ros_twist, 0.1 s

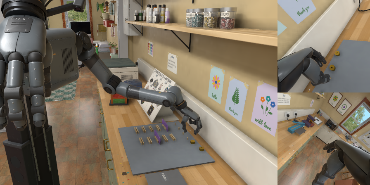R 480 -500 530, -1 0 -100, 50 -87 0, 96, tips 17 -13 122, 29 106 123, 6 107 125, -18 107 121. L 650 342 74, -2 0 -100, -99 -11 2, 36, tips 16 -21 123, 26 -73 125, 6 -73 124, -13 -40 66. Base. Camera 740 -762 660, -31 89 -32, 94 33 0

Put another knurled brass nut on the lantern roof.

right_twist: {linear: {x: 0.000, y: 0.000, z: 0.000}, angular: {x: 0.00, y: 0.00, z: 0.00}}
right_gripper: {position: 0.096}
right_thumb: {thumb_x: 0.000, thumb_y: 0.000, thumb_z: 0.000}
right_index: {index_x: 0.000, index_y: 0.000, index_z: 0.000}
right_middle: {middle_x: 0.000, middle_y: 0.000, middle_z: 0.000}
right_ring: {ring_x: 0.000, ring_y: 0.000, ring_z: 0.000}
left_twist: {linear: {x: 0.051, y: -0.038, z: -0.034}, angular: {x: 0.00, y: 0.03, z: -0.11}}
left_gripper: {position: 0.036}
left_thumb: {thumb_x: 0.000, thumb_y: 0.000, thumb_z: 0.000}
left_index: {index_x: 0.000, index_y: 0.000, index_z: 0.000}
left_middle: {middle_x: 0.000, middle_y: 0.000, middle_z: 0.000}
left_ring: {ring_x: 0.000, ring_y: 0.000, ring_z: 0.000}
cmd_vel: {linear: {x: 0.000, y: 0.000}, angular: {z: 0.00}}
